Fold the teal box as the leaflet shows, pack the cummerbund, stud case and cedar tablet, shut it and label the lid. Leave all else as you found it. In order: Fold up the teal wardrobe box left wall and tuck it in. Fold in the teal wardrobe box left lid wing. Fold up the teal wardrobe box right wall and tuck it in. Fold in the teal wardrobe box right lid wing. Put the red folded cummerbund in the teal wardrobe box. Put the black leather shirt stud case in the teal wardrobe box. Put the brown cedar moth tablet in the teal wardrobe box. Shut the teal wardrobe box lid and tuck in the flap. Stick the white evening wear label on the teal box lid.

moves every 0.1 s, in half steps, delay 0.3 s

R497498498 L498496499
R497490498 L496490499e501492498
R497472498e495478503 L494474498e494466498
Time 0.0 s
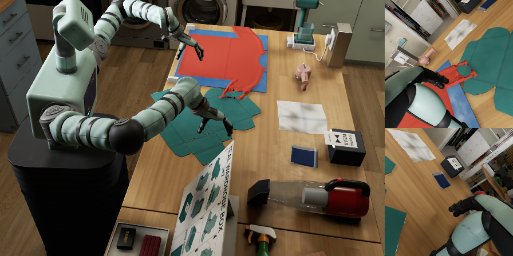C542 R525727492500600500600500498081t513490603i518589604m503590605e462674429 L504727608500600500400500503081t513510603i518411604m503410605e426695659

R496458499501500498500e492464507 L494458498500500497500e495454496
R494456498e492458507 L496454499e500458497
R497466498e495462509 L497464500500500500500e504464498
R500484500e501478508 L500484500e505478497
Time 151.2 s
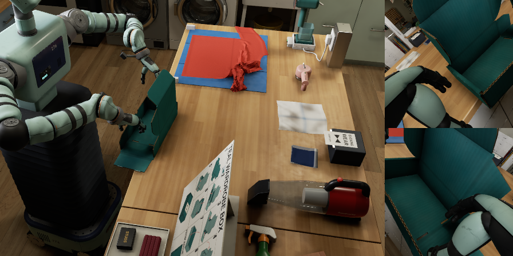C542 R449747512490593536599505513055t513506605i518573605m503574605e372693445 L462746582497599487411503545067t513500604i518421606m503421605e439723667

R505506481504494495500 L511502409516500525500t500497500m500502500
R521514473505492497500 L528508433515500532500t500497500i500501500
R543530452510484497500 L538522456514500534500t500490500i500506500m500504500
R565540460511482506500 L540550473512500530500t500499500i500500499m500501500e493526454
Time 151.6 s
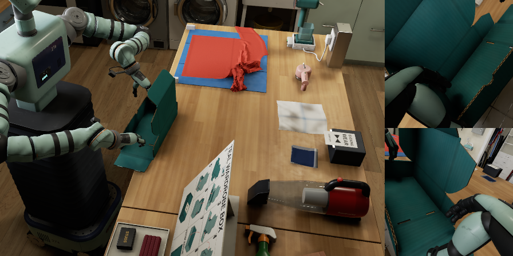C542 R451751499494589546597494524056t513505605i518574605m503574605e366699442 L458748559493600504411492544063t513498605i518422606m503422605e452720637

R576538484506484512500 L536572483509500525500t500503500i500501500e483544464
R564524532500490510500 L524570496505500517500i500499500e483542479
R537510573 L509552505503498510500
R493500566497502500500 L499526507
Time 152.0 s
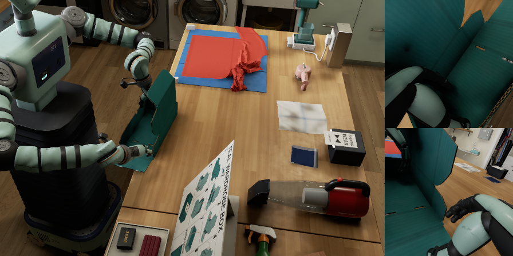C542 R462758490487585551594494534056t513505605i518574605m503574605e378712450 L465756550470594516415466542056t513493605i518425605m503424605e452723625

R461496543498508499500 Li500498500m500499500
R447498537497514498500e465476473 L495512506
R448500546497518495500t500497500i500503500m500502500e470464474
R463502557498520493500 Li500498500
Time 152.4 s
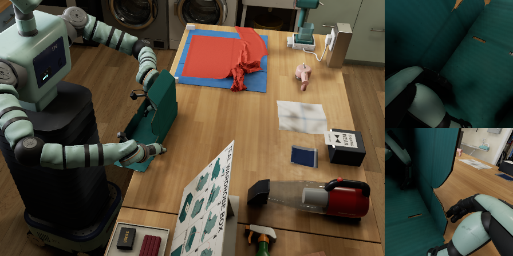C542 R466761501483585551594497535056t513505605i518574605m503574605e381712452 L467764549465592517417461541060t513497605i518426605m503425605e451727624

R478502564498524493500m500502500
R489500563496526492500i501500500
R500498558496526492500t500497500i501503500m500503500 Li500496501
R510498549495528491500 Lm500498501
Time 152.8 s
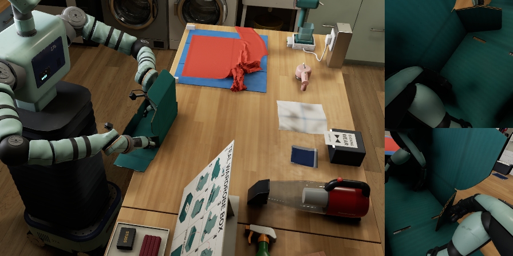C542 R457762512495586550598494521061t512503605i517577605m503576605e378702448 L467764549466593517417462541059t513497605i518426605m503425605e450727624

R515498540496532489500i501504500
R520500536496532492500 Li500495500m500499500
R524500531495530493500e524550534 Li500495499
R516500518498520496500e517528524
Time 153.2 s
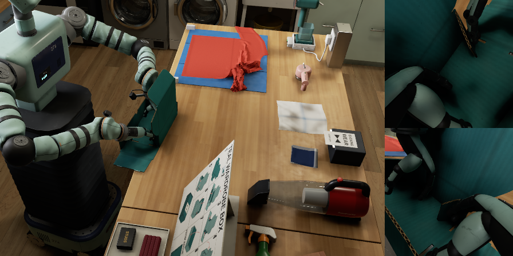C542 R458762523510588547599488501066t512500605i518579606m503579605e380714451 L467764549466593517417462541060t513497605i518426606m503424605e450727624

R508498506500508497500i500499500 Li500495499
R502498501m500502500 Li500494499
Ri499498500
Rm501502500 L498512506502500504500
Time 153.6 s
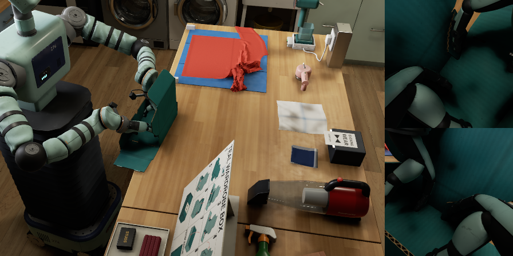C542 R462762528522588542597484483067t512500605i518581605m503578605e383722456 L467764549466593517417462541060t513497605i518426605m503424605e450727624

Li499494500
R502498501m501502499 Li499493500
R503498502
hold
Rm500502500 Li500492500m501499501
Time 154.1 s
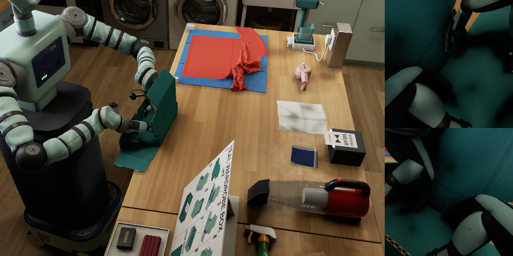C542 R462762528523588542597483483067t512500605i517579605m504578606e383722456 L467764549466593517417462541060t513497605i518426605m503424605e450727624

Rm500502500
hold
R492498497500494500500 L498514506
R477498490504482498500 L498518506i500491498
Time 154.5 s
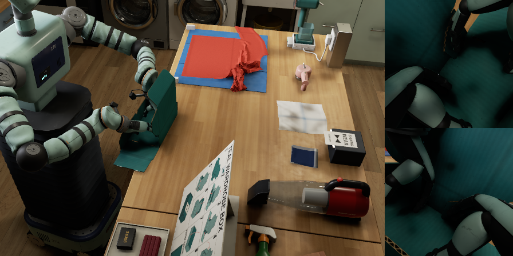C542 R462762528523588542597483483067t512500605i517579605m504579605e383722456 L467764549466593517417463541060t513497605i518426606m504424605e450727624

R468498480508474496500t500497500i500503500m499505500 Lm500499500
R468496472509472495500 L498518506
R473496466509472492500 Li500490499
R478498460512472492500m500499500
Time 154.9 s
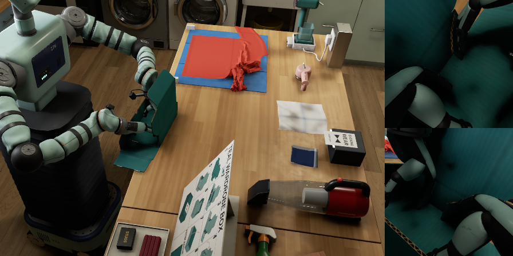C542 R458762526519586547598482493069t512499605i517580606m504581605e378719452 L467764549467593516417463541060t513497605i518426605m504425605e450727624

R484498456515474491500 Li500489499
R489492456516476490500t501501500i500499500 Lm500498501
R502480458517484485500t500499500i501500500
R523462465518496481500 Li500488499
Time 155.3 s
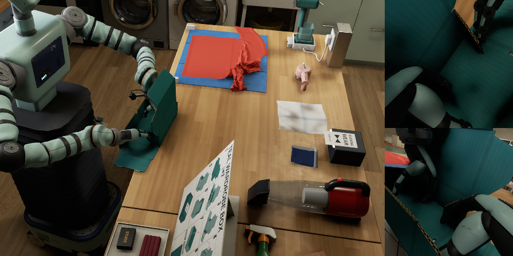C542 R452762518514581558596475512072t512498605i517582605m503583605e371708446 L467764549467593516417463541059t513497605i518426605m504425605e450727624

R519458469516506477500 Lm500497501
R486470463510516475500
R446486468504518475500 Li500487498
R418498494501510476500m500499500 Li500486498
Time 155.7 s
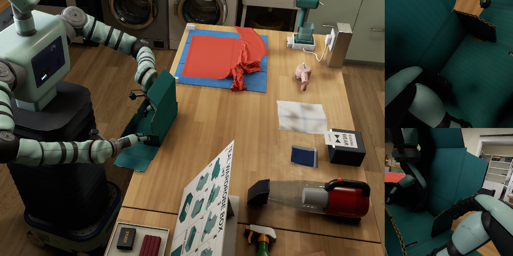C542 R455755509522570567590459513073t512497605i518582606m503583605e369702444 L467764549467593516417463541059t513497605i518426606m504425605e450727624

R425502527499502479500
R468500564498496483500
R513498567499494489500 Li501486497
R547498537499496494500
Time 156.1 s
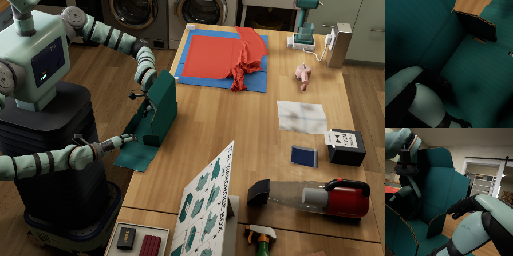C542 R441754507540564566582444506073t512496605i518582606m503582605e345720442 L467764549467593516417463541060t513497605i517425606m503424605e450727624

R566500514503496502500 Lm500498500
R575502508507494513500
R572504516508492522500
R560504530509492525500t500502500
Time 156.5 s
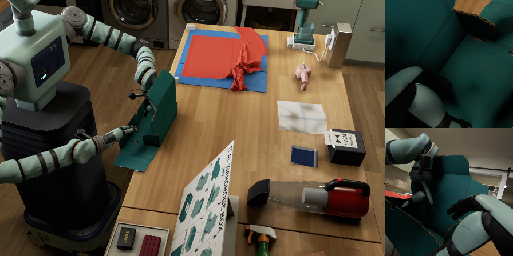C542 R449754517540562568580440508074t512496605i518582606m503582605e354728446 L467764549467593517417463541060t513497605i518425605m504424605e450727624

R544504545507494521500t500503500 Li501485498
R523500561t500504500
R503498564 Lm500497501
R485498552t501503500 L498518506
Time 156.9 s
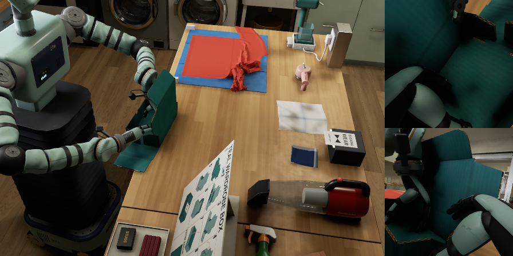C542 R461755523525563574588453510075t512495604i518582606m503582605e375715449 L467764549467593516417463541060t513497605i517426605m503424605e450727624

R485494519499502494500 Li501484498
R502490466496506482500i499500500
R502490430494506475500t502499500 Li501484497
R476492417493506479500
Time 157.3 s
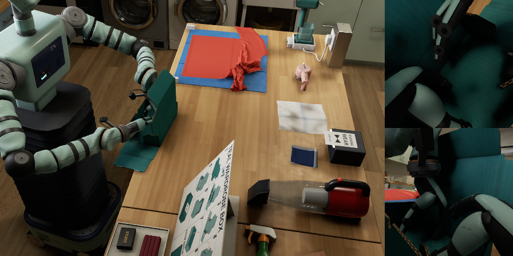C542 R460755533526563573587452510070t512499604i518582606m503582605e372729454 L467764549467593516417463541061t513497605i518425605m504424605e450727624

R451496420496504486500t500498500
R435500428500502490500
R427506437501500493500
R423514446501498493500
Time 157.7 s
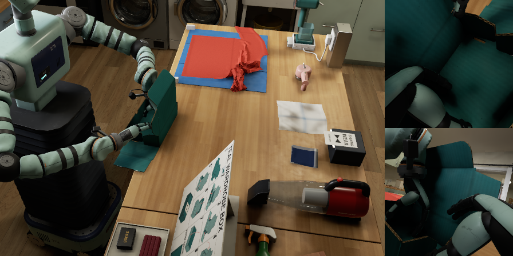C542 R455753516539561569579440509071t513498604i517582605m503582605e361723446 L467764549467593516417463541060t513497605i518425606m503424605e450727624

R425522446
R433532439502500497500 Li502483496m500498501
R447540432
R459550429504500498500
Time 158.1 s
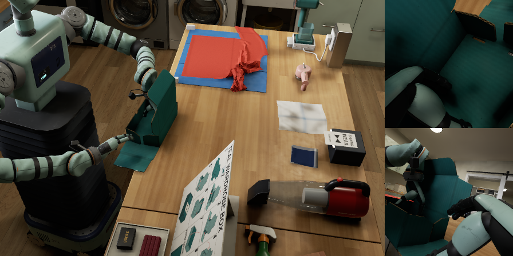C542 R438756503542559569576436509072t513497604i517582605m503582605e345715441 L467764549467593516417463541061t513497605i517425606m503424605e450727624

R470562438 Lm500499501
R480572454503502500500
R492574478
R501564508 Li501489498m500498500
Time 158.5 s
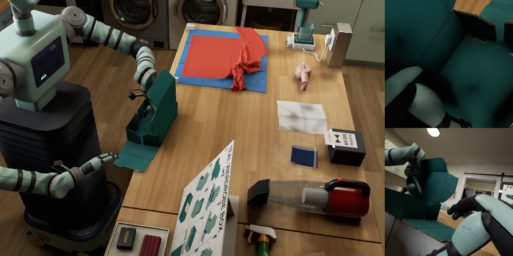C542 R428767488544556570575434507072t513497604i517582605m503582605e339714440 L467764549467593516417463541062t513497605i518422604m504424606e450727624

R511546534 Li501491499
R519522553 Li501493500
R517506552 Li501494500
R509500527 Li501495500m500501500
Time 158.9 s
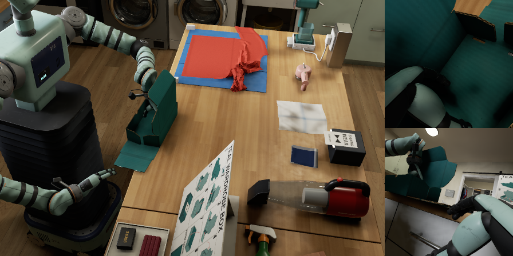C542 R428781488544555571574433505072t513497604i517582605m503582605e342724444 L467764548468593516416464541064t513497605i518418604m503424606e450727624

Li501496499
Li501496499
Li501497499
R503482502497496498500t500504500i500496500m500496500 Li501498500
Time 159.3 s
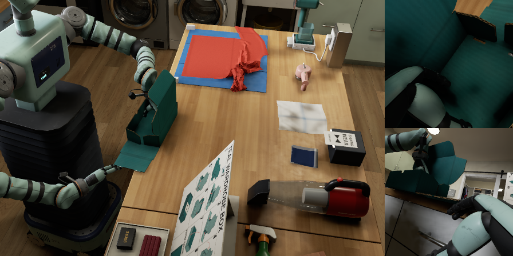C542 R430783495544556570575434505072t513497604i517582605m503582605e343727445 L467764548468593515416464541064t513497605i518419605m503423606e450727624

R507448508491490495500t500508501i500496501m500497500 Li500499500
R514424514485486493500t500517501i500491501m500495500
R527424521481482492500t501526498i500484500m500491500 Li500500501
R537432527477478490500t501523497i500485499
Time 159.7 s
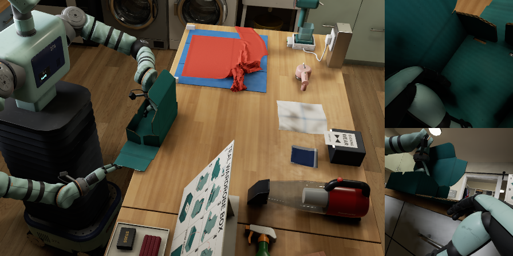C542 R430777495543557570573433510066t513501605i517579606m503579605e343724443 L467764548468593516416464541063t513497605i518420605m503424606e450727624

R546440532477478487500t502525493i500482497m501487499 Li500501501
R553446537478478485500t499490501i500501499m501495500 Li500502501
R553454542480478484500m500497500
R554462545482478481500 Li500503501
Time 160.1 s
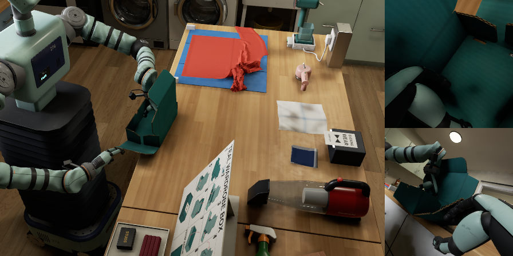C542 R438763500538565566564430532024t514528602i517561605m503568605e351713441 L467764548468593516416464541063t513497605i518421605m503424606e450727624

R552466547483478479500m500501501 Li500503500
R549472551484478482500i501503501 Li500504500
R545480559482478488500i501504501m500501500
R538488558480478497500 Li500505501
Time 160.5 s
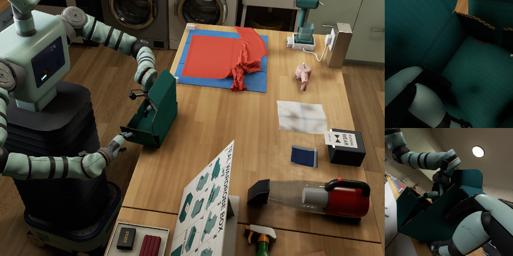C542 R450754509536569563547428552039t513513605i517564605m503565605e365710444 L467764548468593515416464541062t513497605i518421605m503424606e450727624

R527498547478480505500 Li500505501
R519510538474484513500i500509501 Li501506501m500500499
R510514526470490515500
R506514515469492514500i500501500 Li500507501
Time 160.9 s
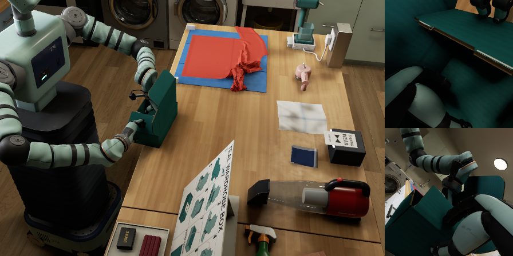C542 R458752520528576558534436569041t512512605i518565605m503566605e381703450 L467764548468593516416464541062t513497605i517422605m503424606e450727624

R503512510469492514500i500498500
R502510507470492512500 Li499507501
R503510505474496510500m500500501 Li499508502
R502510504478498508500
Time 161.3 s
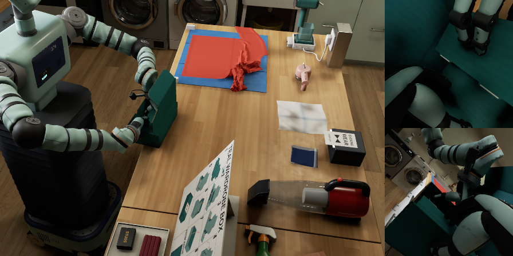C542 R459756523516590541534456583043t513512605i518569606m503567605e391691456 L468764548468593515416464541062t513497605i518422605m503424605e450727624

R501510506479498507500 Li499509501
R502512507477496510500t500501500i500498500m500498500
R502516507471494510500 Li499510501
R502516507466492511500t500502500
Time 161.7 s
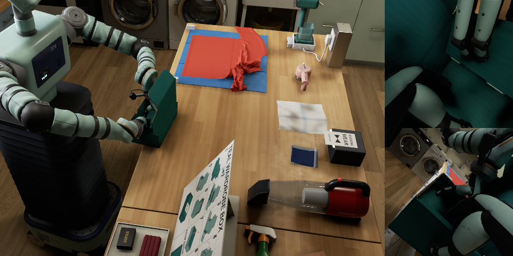C542 R459758523509596525534474590043t513512605i518567606m503568606e397683462 L467764548468593515416464541062t513497605i518422606m503424605e450727624

R502514507464494513500t500506499i500496499m500498499 Li499510501
R501512506466496511500t501507499i500495499
R502510504470498509500t500507499i500495499m500497499 Li499511500
R500506503478500505500t500498500i499500500m500499500
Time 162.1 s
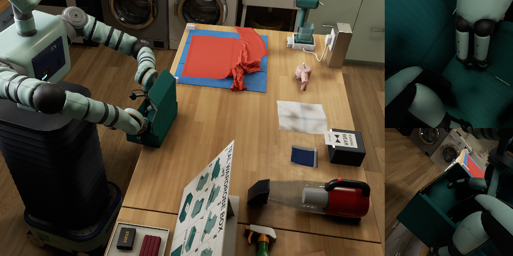C542 R460762524499600502530499595039t513514605i518566606m503566605e405673475 L468764548468593515416464541062t513497605i518423606m503424605e450727624

R499502502489500501500t500496501m500499501 Li500506500m500500501
Rt500495501i500502501m500500501 Li500501500m500499502
Rt500498500 Li500498500
Li500496500
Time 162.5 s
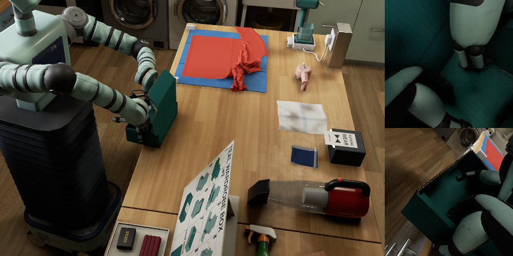C542 R460764524495599485529515594035t513516604i517564605m503564605e408668485 L467765549467593516417463541056t513497605i517433605m504426603e450727624

R498500499503500500500t500506500 Li500494500m499497503
R498500496507502498500t500505500 L494516508i500493500
R496500492512504497500t500505500 L495518506i500491500
R496502489518502496500t500504500 Li501490500m499497504
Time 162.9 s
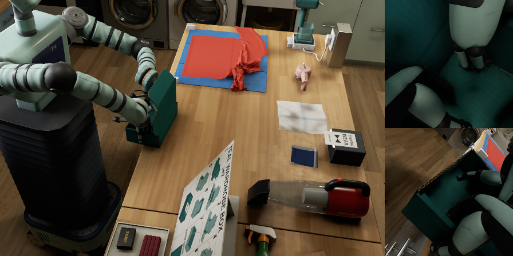C542 R460764523495599486529515594037t513515604i518565606m503564605e408668485 L467764549467593517417463541056t513497605i517432605m504425604e450727624

R497502490521500493500t500504500 Li501489500
R497500490522500492500t500504500 Li501488500
R496498489523500493500t500504500 Li501488499m499496503
R497498490523500493500t500504500 Li501487499m499495503
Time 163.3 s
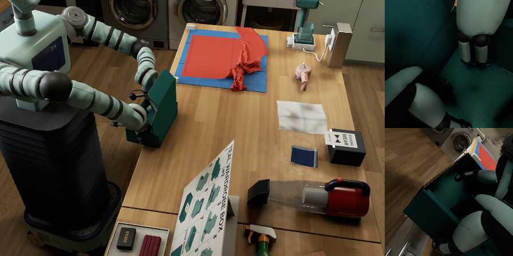C542 R459765522499600498531502595032t513521605i518566606m503566606e405674476 L467764549467593517417463541057t513497605i518430606m504426605e450727624

R497498490521502493500 Li501487498
R499498492517502495500t500503500 Li500487498m499495502
R499498494512500497500t499503500m500499499 Li500487498
R499498494508500496500t499503500 Li500487498
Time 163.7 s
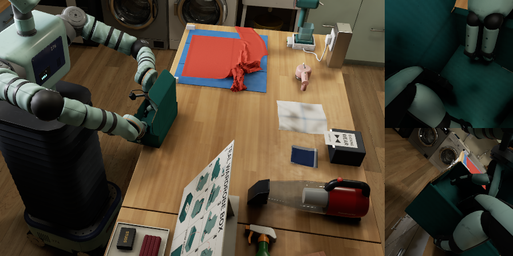C542 R459764521504599515531485594028t513526605i518566606m503566606e400682466 L467764549468593516417464541059t513497605i518428606m503425606e450727624

R501498496504500498500t500504500 Lm500494502
Rt500504500m500499500
Rt500504500i500499499m500499500 Li500487498
Rt500504500
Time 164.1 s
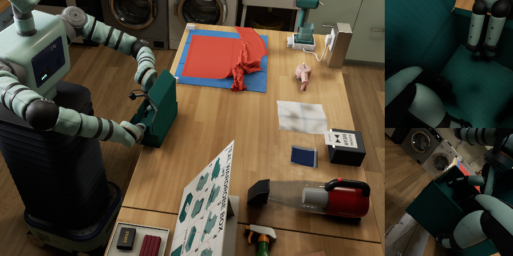C542 R458764520506598521531478593026t513529605i518567606m503567605e398685463 L467764549468593516417464541060t513497605i518426605m503425606e450727624

Rt500503498i500496499m500498499 Li500488498m500494501
Rt502514493i499487498m500493498 Li500489498
Rt503524487i499480496m500489497
R500498500501500498500t503526486i499479495m500488497
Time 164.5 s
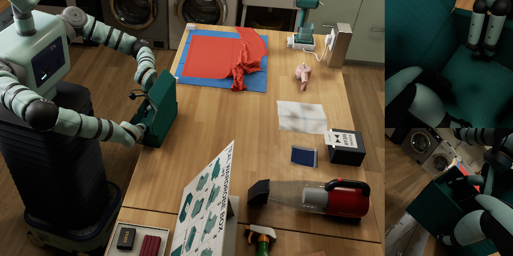C542 R458764520506598521531478593023t513532605i518567605m503568606e398685463 L467764549468593516416464541061t513497605i518424605m503425606e450727624

R500498500504500498500
Rm501490498
R502496501t504525487 Li500490498m500494500
hold
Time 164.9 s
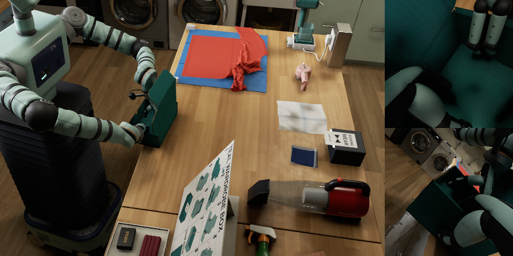C542 R458765520507597522530477592018t513534603i517564605m503565605e397686462 L467764549468593516416464541061t513497605i518423605m503425606e450727624

hold
Li499490499m501493501
R502498501495500503500 L497522508
R503500505481500508500 Li499491500
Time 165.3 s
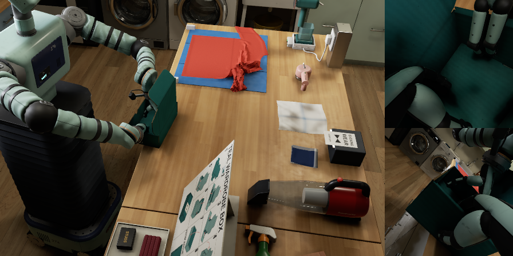C542 R458764520507597523530476592018t513534603i517564605m504564605e397686462 L467764549468593516416464541061t513497605i518423604m503425605e450727624

R504502508470500509500
R503504510466500511500
R504506508464500513500 Lm501494500
R503506505464500513500t504528485i500484497m500494499 Li500492499m501495500
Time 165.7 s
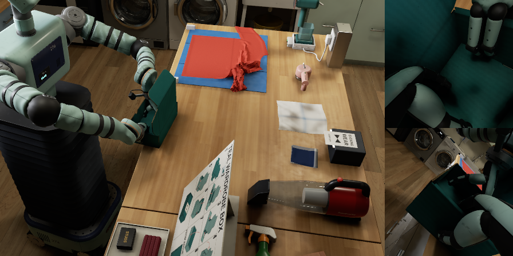C542 R458764520503599511531489594018t513533604i517563605m504564605e401679468 L467764548468593516416464541062t513497605i517423605m503423606e450727624

R503508502477500507500
R500508497500500500500t504530484i500486498 Li500493499
R498508493518500496500 Lm500496500
R498506493526500493500 Li499494499m500497500
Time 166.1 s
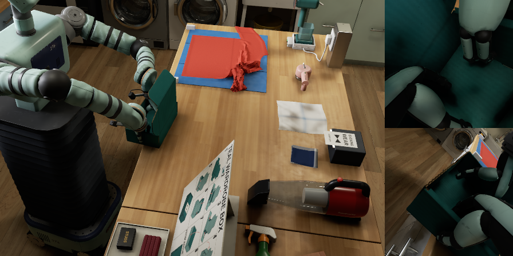C542 R459764521496599490531511594019t513530605i518561604m504563604e407670481 L467764549468593515416464542063t513497605i518423606m504422605e450727624

R498506493526500493500
R499504494525500491500
R500502497522500492500 Li500493499
R500500497521500493500t504526486i499483496m500492498 Lm500497501
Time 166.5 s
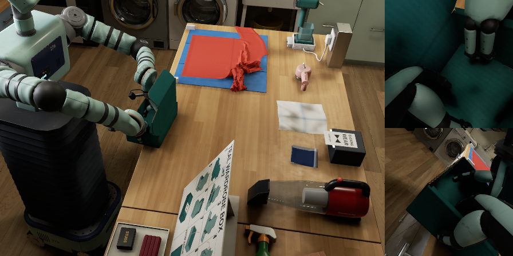C542 R458764520501600508532492595018t513533604i518563605m504564605e402678470 L467764548468593515416464541062t513497605i517424605m504423605e450727624

R501500498514500496500
R502498501507500498500 Lm500497501
hold
Li501493499m500497501
